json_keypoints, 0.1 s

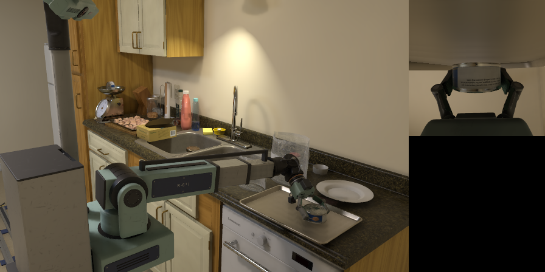R 675 -270 941, -22 -80 -55, 97 -26 0, 83. Base. Camera -373 -925 1568, 60 75 -28, 79 -62 1
{"arm": {"points": [700.9, -173.2, 1007.4, 625.1, -256.4, 941.0, 725.1, -283.0, 940.8]}, "base": [0.0, 0.0, 0.000]}

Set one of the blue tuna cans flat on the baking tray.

{"arm": {"points": [700.8, -172.6, 996.5, 629.9, -256.9, 929.8, 720.4, -280.9, 929.6]}}
